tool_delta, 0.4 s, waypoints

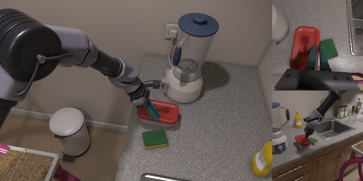R 88 741 513, 52 84 -15, -22 -4 -97, 11. Camera 830, 1 75 66, 100 -1 0

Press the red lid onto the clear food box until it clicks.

R496500507499501500490
